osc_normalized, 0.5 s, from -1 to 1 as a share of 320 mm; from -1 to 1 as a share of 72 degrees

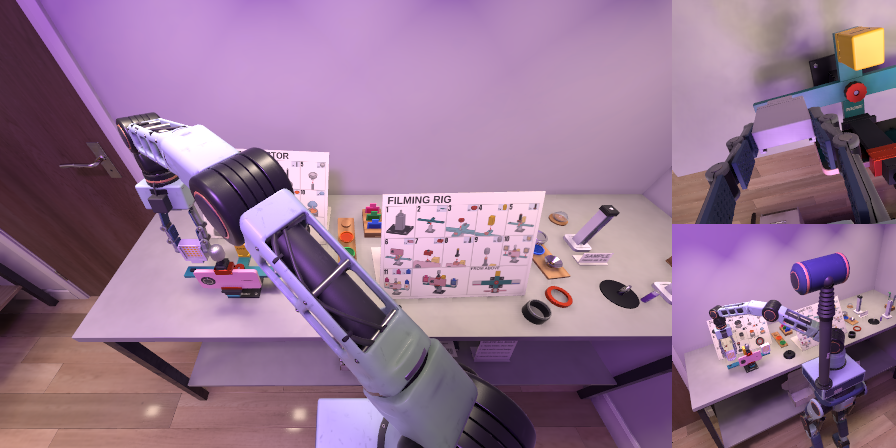R 436 503 176, -16 0 -99, 0 -100 0, 57. Base. Head 0 46. Camera 1 135 695, 70 0 -72, 0 -100 0

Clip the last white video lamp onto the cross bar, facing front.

[-0.039, 0.065, -0.074, 0.003, 0.008, 0.001, 0.31, 0.000, 0.000, 0.000, 0.000, 0.000]
